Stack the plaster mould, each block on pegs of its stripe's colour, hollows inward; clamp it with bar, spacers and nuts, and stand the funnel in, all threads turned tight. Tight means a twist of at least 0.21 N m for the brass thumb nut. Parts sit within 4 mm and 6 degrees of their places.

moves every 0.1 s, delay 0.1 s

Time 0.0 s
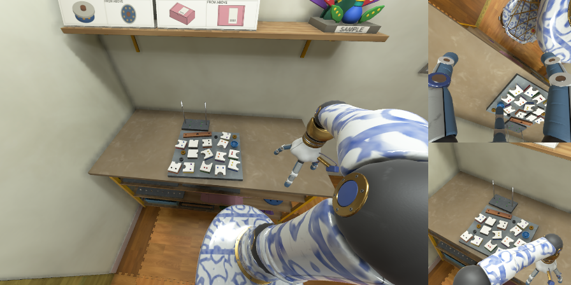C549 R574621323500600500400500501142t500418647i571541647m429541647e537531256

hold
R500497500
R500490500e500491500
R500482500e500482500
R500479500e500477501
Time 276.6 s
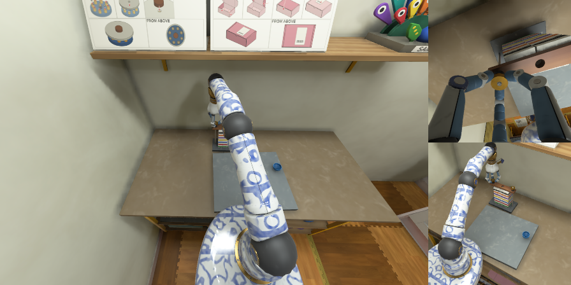C549 R500642411500600500559500419025t500479647i517509646m482510647e516577332

Rt500498500i501501500m498500500
Rt500498500i501502500m498501500
Rt500496500i504503500m496502500
Ri504504500
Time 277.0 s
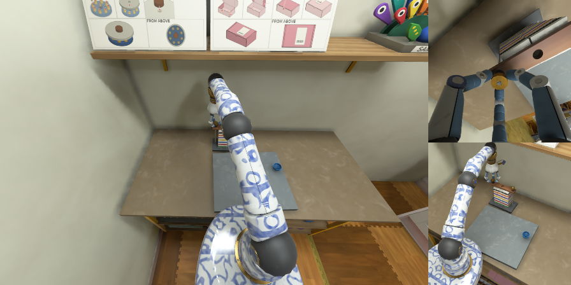C549 R500641411500600500546500411029t500477647i519510647m480511647e516577331

R500500500500498500500m498502500
R500499500500485500500t500499500i501501500
R500499500500468500500
R500500500500455500500
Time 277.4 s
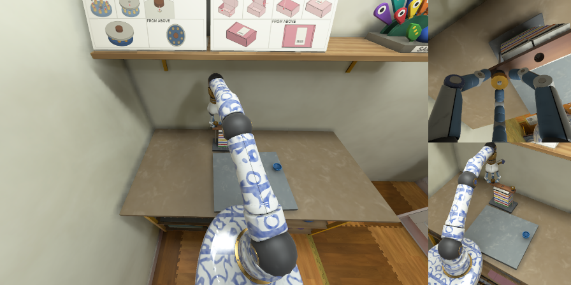C549 R499641411500600500559500419036t500474647i523513647m477513647e516577331

R501500500500448500500
R501500500500445500500
R500500499500444500500e509499502
R500500499500445500500
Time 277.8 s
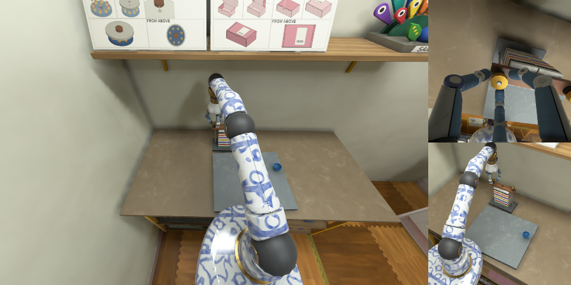C549 R499642411500600500598500482036t500474647i523513647m477513647e518577332

R501499500500445499500
R500499500500446499500
R499500500500445500500
R500500500499444500500
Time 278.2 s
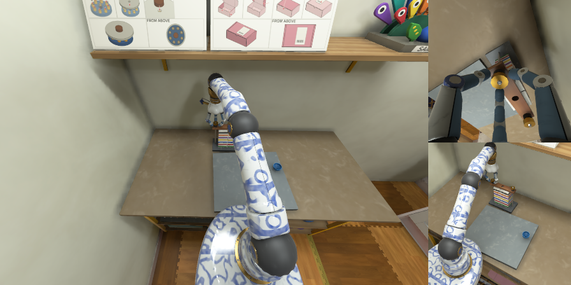C549 R499641411500600500581500559036t500474647i523513647m477513647e521577332

R501500500500445500500
R500500500500444500500
R500499499500445499500
R500500500500444499500
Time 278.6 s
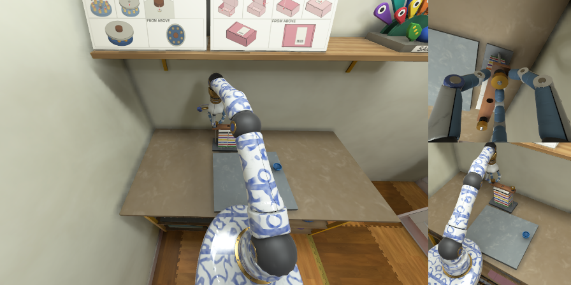C549 R499641411500600500513500599036t500474647i523513647m477513647e523577333

R500500500500444500500
R500500500499445500500
R501499500500445499500
R500500500500445499500
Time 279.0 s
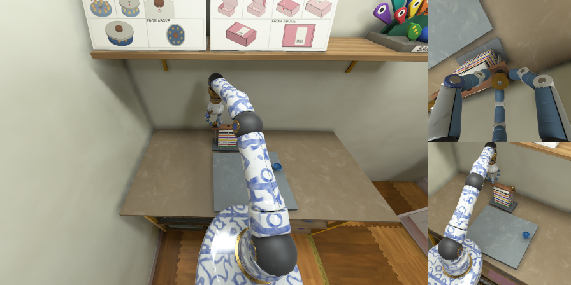C549 R499641411500600500436500577036t500474647i523513647m477513647e525578334

R500500499500445500500
R500500500500444500500
R500499500500445499500
R499499500500444499500
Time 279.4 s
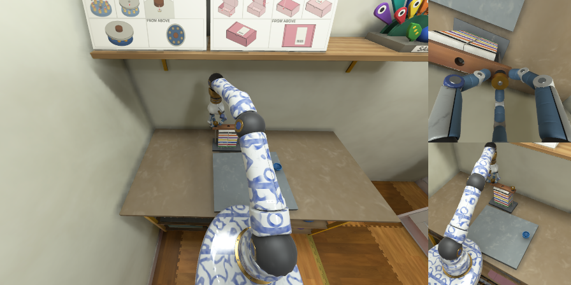C549 R499641411500600500400500506036t500474647i523513647m477513647e527578334

R500500500500445500500
R501500500500445500500
R501500500500445499500
R499500500500445499500
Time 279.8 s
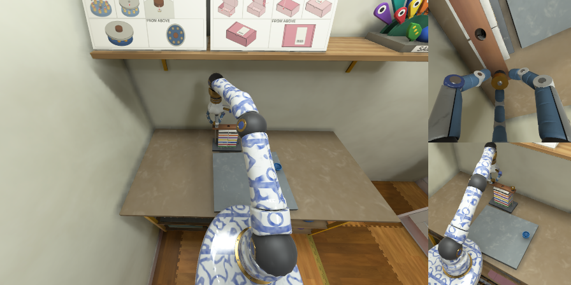C549 R499641411500600500427500432036t500474647i523513647m477513647e528579335

R499500500500445500500t500503500i498499500m503498500e507504503
R500500500500450500500t500506500i495497500m505497500
R501500500500457500500
R500499499500474500500t500506500i495497500m505497500
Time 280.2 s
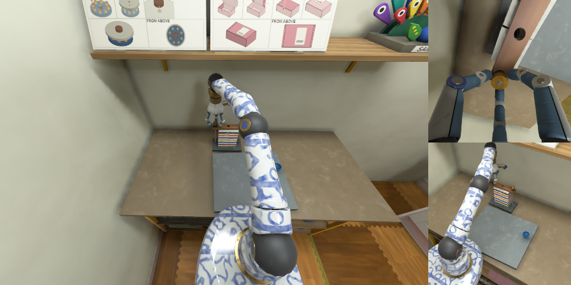C549 R499642411500600500502500400028t500478647i519511647m481511647e531581336

R500499499500490500500t500501500i495497500m501499500
Rt500505498i495497498m506497497
Rt500509495i490494494m512494493
R500500500500503500500t500510495
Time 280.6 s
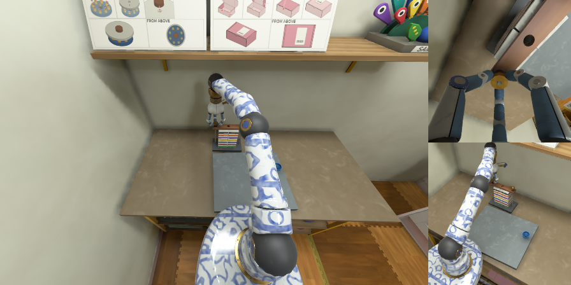C549 R499641411500600500511500401025t500479647i517510647m482510647e531581336

R500499500500516500500t500509496m511495495
R501499500500532500500
R501499500500544500500i489494495m511494495
R501499499500551500500t500509496i488494494
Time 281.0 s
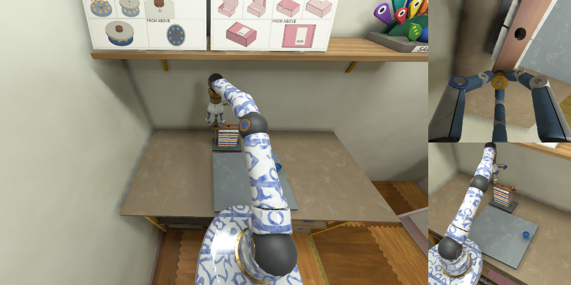C549 R499642411500600500479500402024t500480646i517510646m483510646e530581336

R500499499500555500500t500511496i487493494m513492494
R500499499500555500500t500512495i486492493m515491493
R501499499500556501500
R501499499500556501500
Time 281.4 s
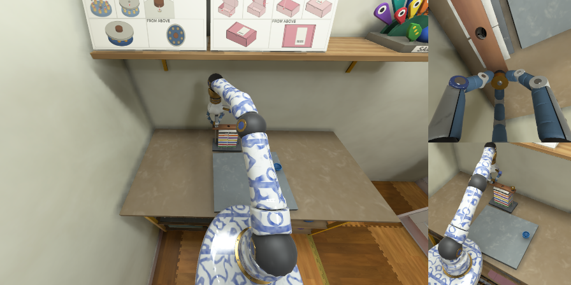C549 R499642411500600500415500447023t500481646i517510646m483510646e528580335

R500499499500555500500
R500499499500555500500
R500499499500556500500
R500499499500555500500
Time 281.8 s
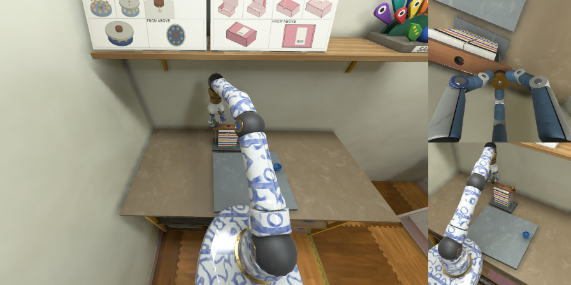C549 R499642411500600500406500535023t500481646i517510646m483510647e526578334

R500499499500555501500
R500499499500556501500
R500499499500556500500
R499499500500555500500
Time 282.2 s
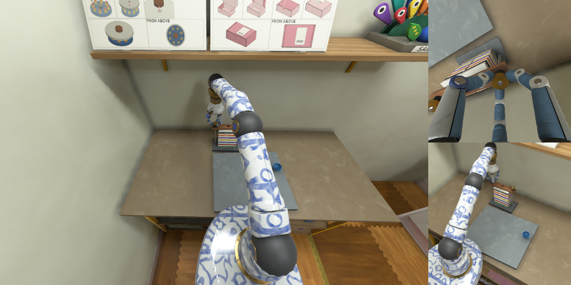C549 R499642411500600500452500588023t500481646i518510646m483510647e524578333

R499499500500555501500e499499499
R499499500500555501500
R500499500500556500500
R500499500501555500500
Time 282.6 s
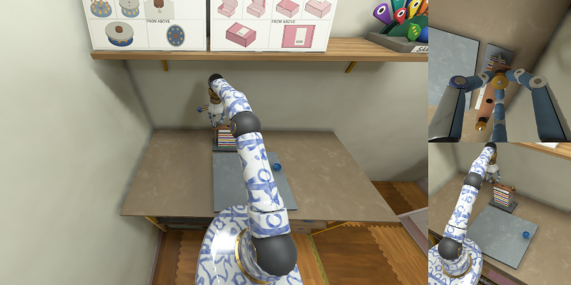C549 R499642411500600500530500595023t500481646i518509646m483510647e523578333

R500499500501555500500i485493492
R500499500500555500500
R500499500500555501500
R500499500501555501500
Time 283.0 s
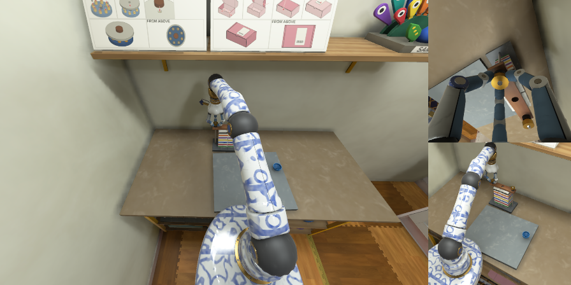C549 R499642411500600500590500543023t500481646i517510646m483510647e521577333

R500499500500556500500
R500499500500556500500
R500499500500555500500
R500498500501554500500t500509496i488494494m511493494
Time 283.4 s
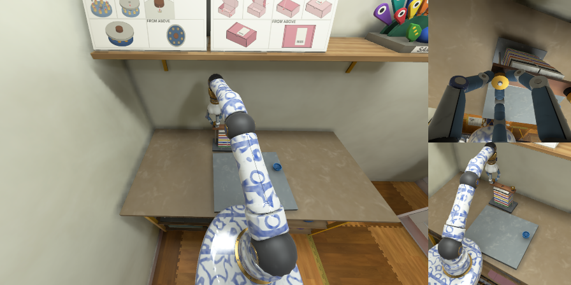C549 R499642411500600500594500465023t500481646i517510646m483510647e518577332

R500499500500551500500t500503499i495498498m504497498
R501499500500544500500t500499500i500501500m499500500
R501499500500527500500t500499500i501501500m499501500
R500499500500510500500t500499500i501501500m499501500
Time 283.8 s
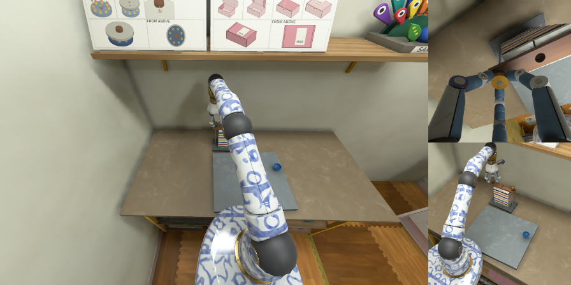C549 R499642411500600500550500413026t500479647i518510647m482511647e516577332

Rt500498500i502501500m499501500
R500500499500500500500t500495500i504502500m496502500
hold
hold
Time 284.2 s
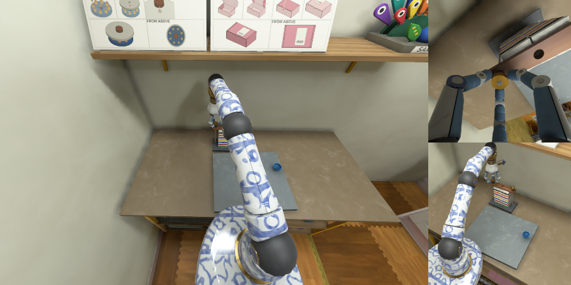C549 R499642411500600500546500411033t500475647i521512647m479512647e516577331

R500500500500483500500
R500500500500465500500
R501499500500453500500
R501499500500448500500
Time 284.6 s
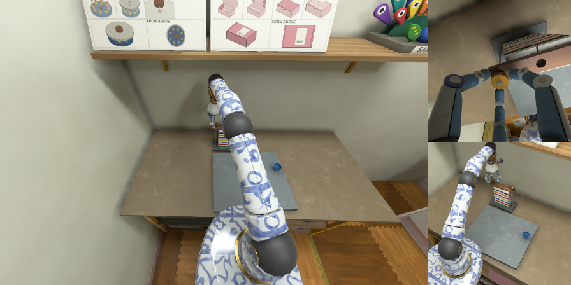C549 R499642411500600500579500438037t500474647i523513647m477513647e517577332

R501500500500445499500
R500500500500444499500
R500500500500445500500
R501500500500445500500
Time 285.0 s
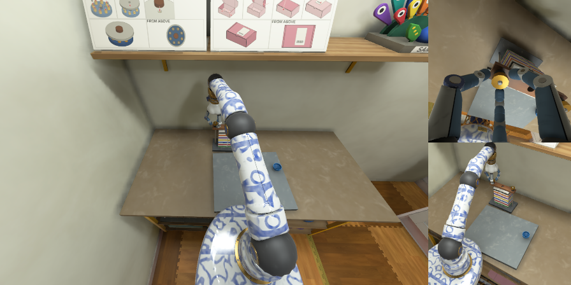C549 R499642411500600500600500505037t500474647i523513647m477513647e518577332

R500500500500444500500
R500500500500444500500
R500500500500445500500e509502503
R500499500500445499500
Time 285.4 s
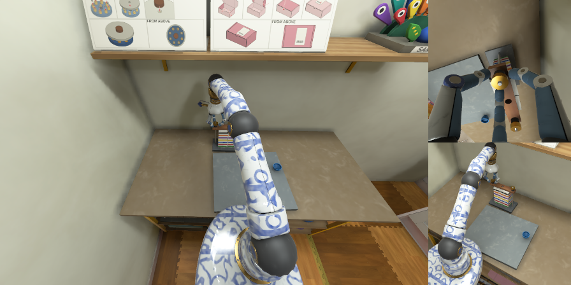C549 R499642411500600500565500576037t500474647i523513647m477513647e521577332

R501499500500445499500
R500500500500445500500
R500500500499445500500
R500500500499445499500
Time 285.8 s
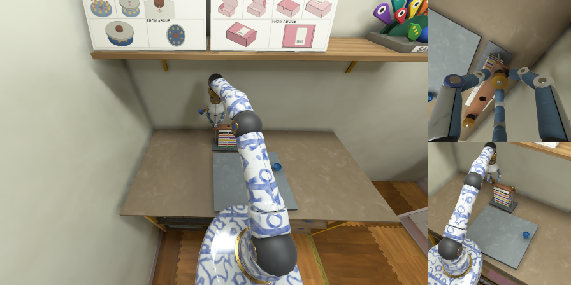C549 R499642411500600500480500598037t500474647i523513647m477513647e524578334

R500500500500444499500
R500500499500445500500
R500499500500444500500
R500500500500444500500
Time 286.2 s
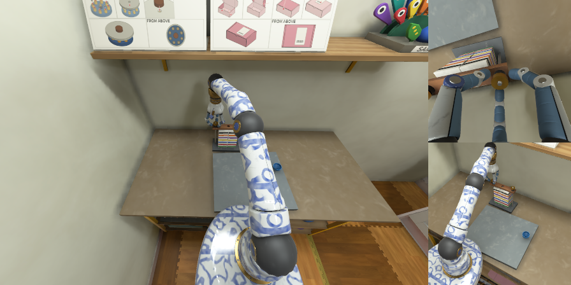C549 R499642411500600500421500561037t500474647i523513647m477513647e525578334

R501500500500444500500
R501500500500445499500
R500500500500445499500
R500500500500445499500
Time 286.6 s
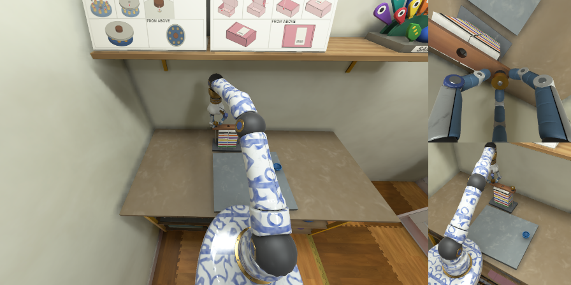C549 R499642411500600500401500484037t500474647i523513647m477513647e527579334

R500499500500445500500
R500499499500444500500
R500500500500445500500
R500500500500445499500t500504500i497499500m503498500
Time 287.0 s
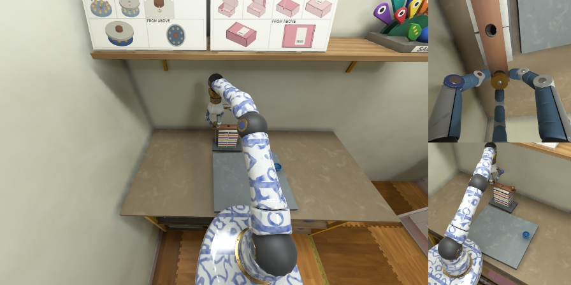C549 R499642411500600500444500417037t500474647i523513647m477513647e529579335

R500500500500451499500t500506500i495498500m505497500
R500500500500458500500t500506500m505497500
R500500500500474500500t500506500i496497500m505497500
Rt500502500i496497500m502499500
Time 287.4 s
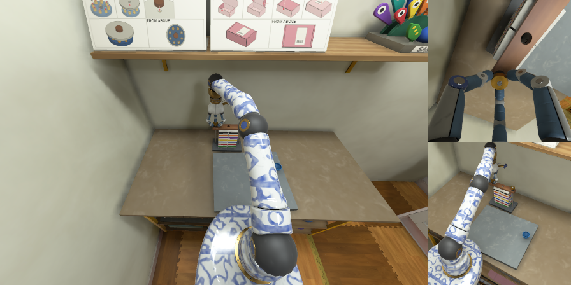C549 R499642411500600500510500400027t500480647i519511647m481511647e530581336

Rt500502499i499499499m503499498
Rt500506497i493496497m509496496
R500500500500503500500t500510495i489494494m513493493
R500499500500517500500e501502501
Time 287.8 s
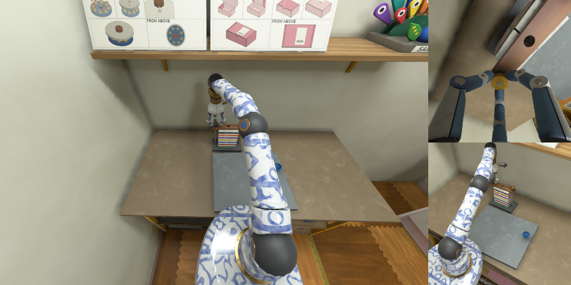C549 R499642411500600500510500401025t500480647i518511647m482510647e530581336

R500499499500533501500m512493494
R500499499500546501500m511492495
R500499500500552500500t500510496i488494494m512491494
R500499500500555500500t500511495i486493493m514490493
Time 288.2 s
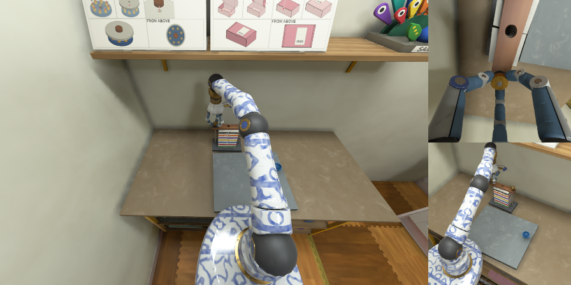C549 R499642411500600500451500413024t500481646i518510646m483511647e530580335

R500499500500556500500t500512495i485493493m515489492
R500499500500556500500
R500499500500556500500
R500499500501556501500i484493492m514489492
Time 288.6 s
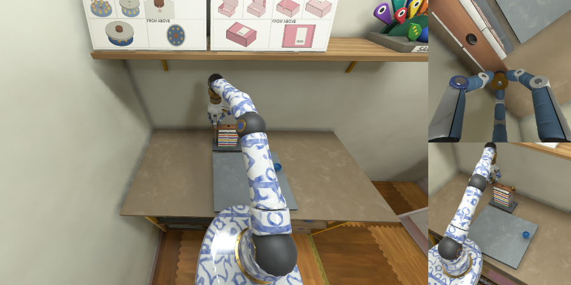C549 R499642411500600500406500466023t500481646i518510646m484510647e528580335

R500499500501556501500
R501499500500556500500
R500499500499555500500
R500499500500556501500
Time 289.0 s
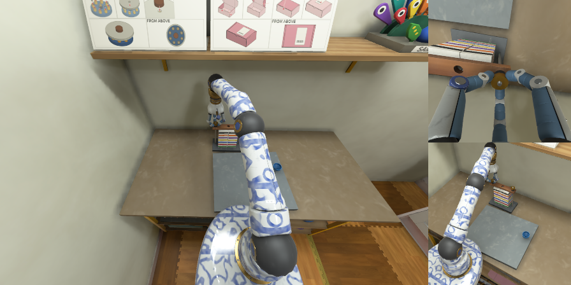C549 R499642411500600500411500546023t500481646i518510646m483510647e526578334

R500499500501556501500
R500499500500555500500
R500499500500556500500
R501499500500556500500
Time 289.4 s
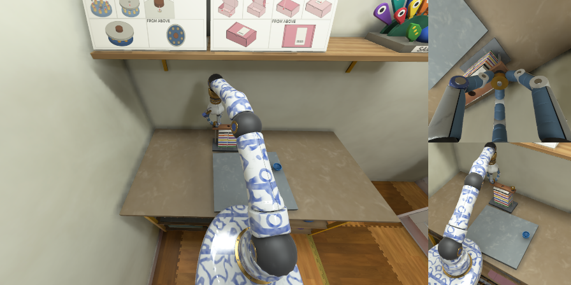C549 R499642411500600500472500596023t500481647i517510646m483510647e524578334

R501498499500556501500
R501499500500556501500
R500499500501555500500
R500499499501555500500
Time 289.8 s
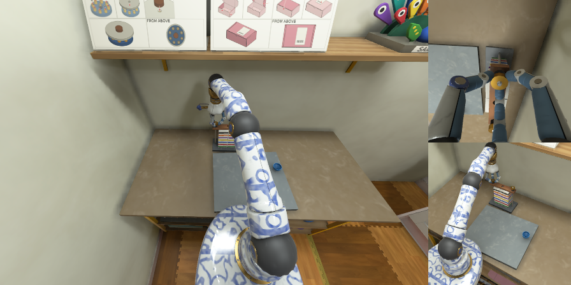C549 R499642411500600500551500586023t500481647i517510646m483510647e522577333

R500499499500556500500e499499499
R500499500500556500500
R500499500500555500500m513488492
R500498499500556500500
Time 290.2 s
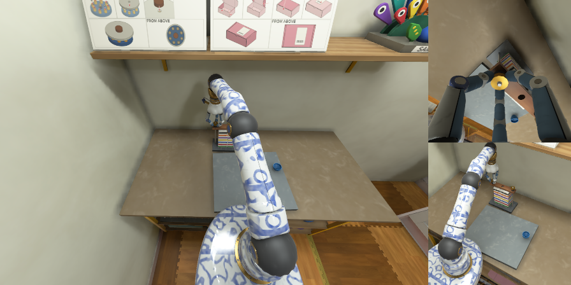C549 R499642411500600500598500522023t500481647i517510646m483510647e520577333

R500499499500556501500
R500499499501556500500
R500498499501554500500t500510496i489494495m511491494
R500499500500550500500t500503499i496498499m504497499
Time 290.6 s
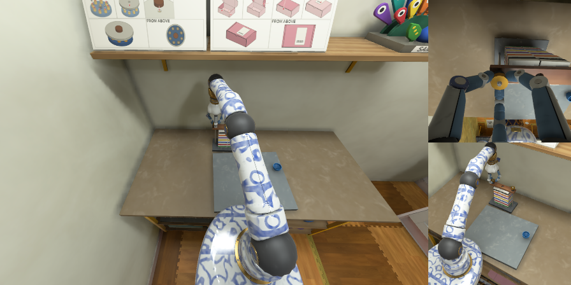C549 R499642411500600500583500444023t500481647i517510646m483509647e518577332

R500499500500542500500t500499500i501500500m499500500
R500499500500525500500t500499500i501501500m499500500
R500499499500509500500t500498499i501501499m498500499
Rt500498499i501501499m498500499
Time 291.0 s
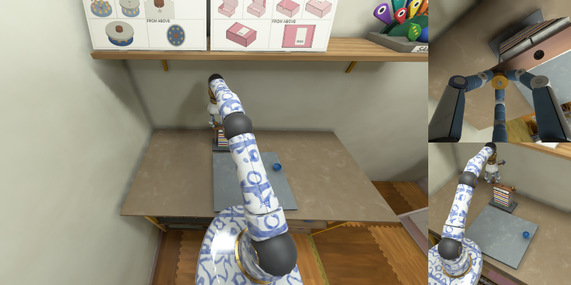C549 R499642411500600500546500411027t500479647i519511647m481511647e516577332

Rt500495500i504503500m495502500
R500500500
R500500500500499500500i502501500m497502500
R500500500500486500500i501500500
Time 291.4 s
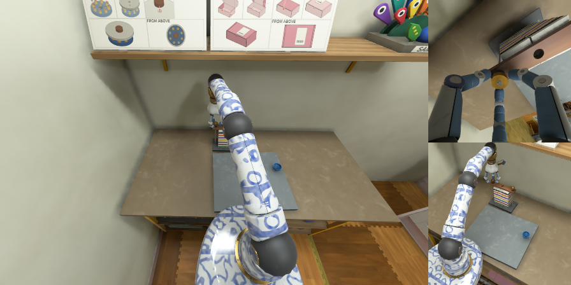C549 R499642411500600500546500411036t500474647i522513646m477512647e516577332

R500500500500470500500
R501500500500456500500
R501499500500449500500
R500499500500445500500
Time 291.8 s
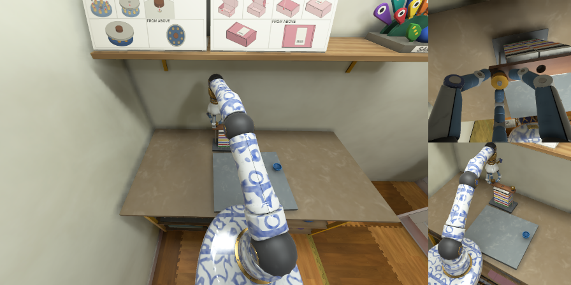C549 R499642411500600500587500451037t500474647i523513646m477513647e518577332

R500500500500445500500
R501500500500445499500
R500500500500444499500
R500500500500445500500
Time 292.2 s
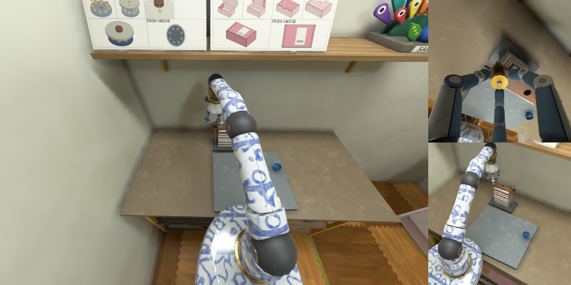C549 R499642411500600500598500520037t500474647i523513646m477513647e519577332

R500500500500444500500
R500499500500444500500
R500500500500445500500
R501500500500445500500
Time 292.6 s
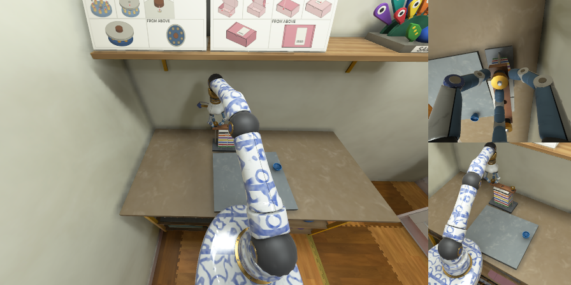C549 R499642411500600500553500585037t500474647i523513646m477513647e521577333

R500500500500445499500
R500499500500444499500
R500500500499444499500
R500500500499444500500
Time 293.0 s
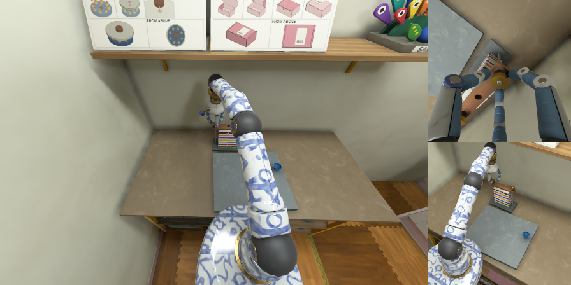C549 R499642411500600500475500597037t500474647i523513646m477513647e523577333

R500500500500445500500
R500500499500445500500
R500499499500444499500
R500499500500444499500e507504503
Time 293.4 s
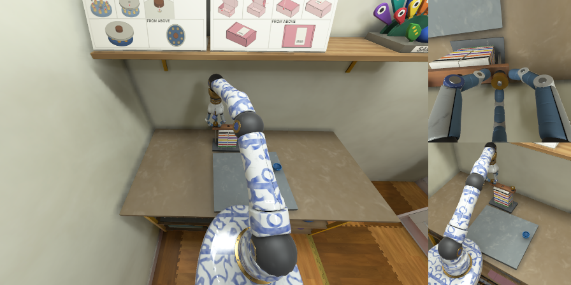C549 R499642411500600500412500548037t500474647i523513646m477513647e525578334

R501500500500445500500
R501500500500445500500
R500500500500445499500
R499500500500445499500
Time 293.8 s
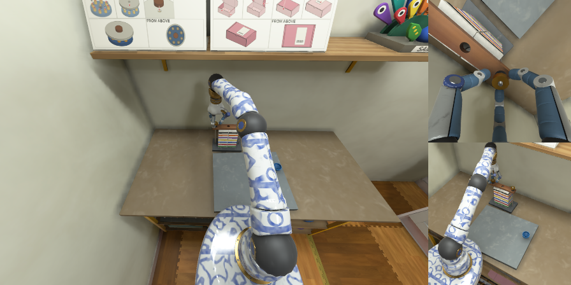C549 R499642411500600500405500469037t500474647i523513646m477513647e528579335

R500500500500444500500
R501500500500444500500
R500500500500445500500t500502500i499500500m502499500
R499500500500449500500t500506500i494497500m507497500
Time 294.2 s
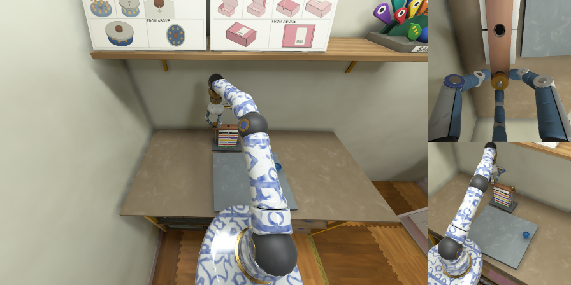C549 R500642411500600500457500409037t500474647i523513646m477513647e530580335

R500499500500456499500i492495500m505498500
R501499500500472499500t500506500i496498500m505497500
R500500500500488500500t500505500m505497500
R500500500t500507497i494496497m509495496
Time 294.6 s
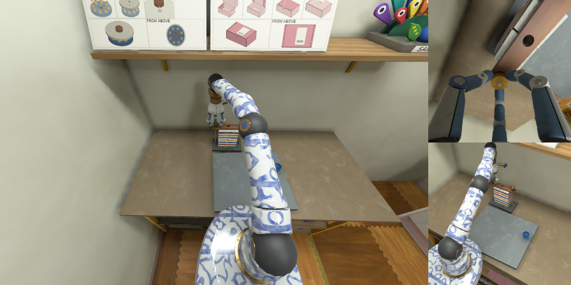C549 R500642411500600500509500400026t500479647i518511647m481511647e530581336

Rt500512494i485491492m517491491
R500500499500501500500t500514492i483490490m518490489
R500499499500514500500t500513493i484490491
R500499500500530500500m517492491
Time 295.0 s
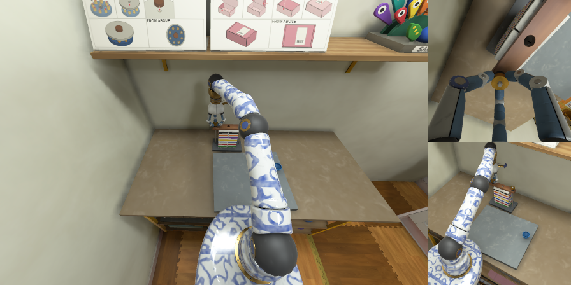C549 R499642411500600500507500400023t500480646i517509646m483509646e530581336

R500499500500543500500t500513494i484493492m516491491
R500499500500551500500t500514494i482493491m517489490
R500499500500555500500t500515493i479492489m518487488
R500499500501555500500t500517491i477491487m521485486
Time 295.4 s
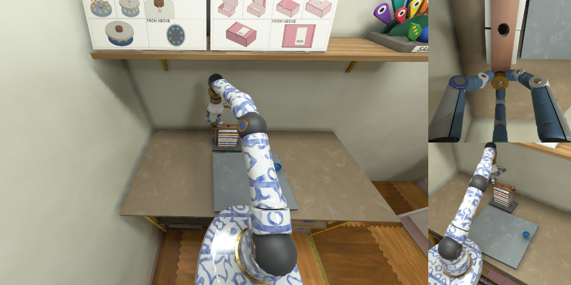C549 R499642411500600500445500416023t500481646i518508646m484511646e529581336

R500499500501555500500t500518491i476491486
R500499500500555501500i475491486m521484486
R500499500500555501500t500517491
R500499500500554500500
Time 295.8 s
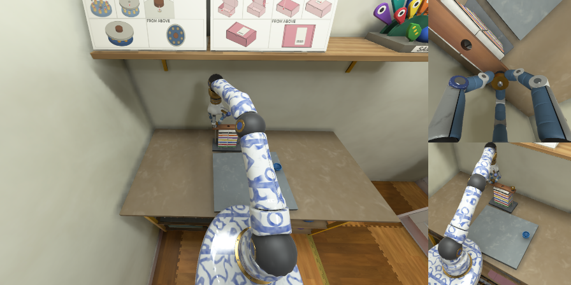C549 R499642411500600500402500481022t500481646i518508646m484511646e527579335

R500499500500555500500
R500499500500555500500i475492486e499499499
R500499500501555501500
R500499501501555501500
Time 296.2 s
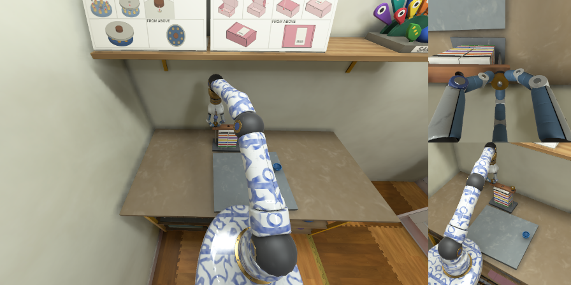C549 R499643411500600500425500566022t500481646i517508646m484511646e526578334

R500498501500555500500
R500499501500555500500i475493486m521484485
R500499501500555500500
R501498500500555501500
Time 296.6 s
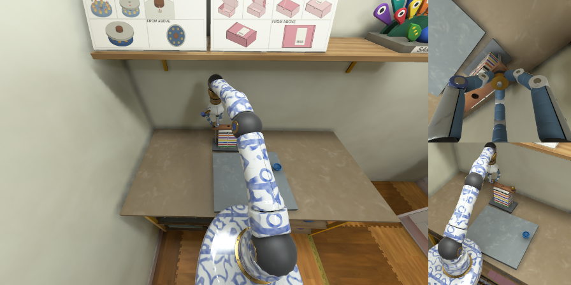C549 R499643411500600500485500599022t500481646i517508645m484510646e524578334

R501498501500555500500i475494487
R501498500501555500500
R501499500501556500500
R501498500501555500500
